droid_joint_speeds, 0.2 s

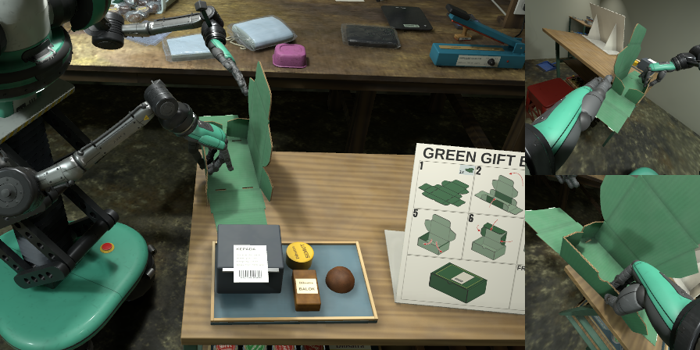R joints 52 16 -45 101 40 -82 6, 518 32 859, -2 -2 -100, 69 73 -2, 0, tips 17 38 123, 22 51 126, 4 47 122, -12 44 120, -27 88 110. L joints -15 37 36 116 103 -76 4, 380 304 891, -9 -83 -55, -99 13 -2, 29, tips 55 -104 74, 27 -143 97, 4 -153 102, -18 -145 98, -40 -123 85. Torso joints 204. Base. Camera 976 -828 1639, -27 72 -64, 92 39 6

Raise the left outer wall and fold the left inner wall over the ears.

[-0.01, 0.01, 0.00, 0.01, 0.00, 0.00, 0.00, 1.00, 0.000, 0.000, 0.000, 0.000, 0.000, 0.000, 0.000, 0.000, 0.000, 0.000, 0.000, 0.000, 0.000, 0.000, 0.000, -0.12, -0.75, 0.18, 0.00, 0.07, 0.19, -1.61, 0.70, 0.000, 0.000, 0.000, 0.000, 0.000, 0.000, 0.000, 0.000, 0.000, 0.000, 0.000, 0.000, 0.000, 0.000, 0.000, 0.002, 0.000, 0.000, 0.00]
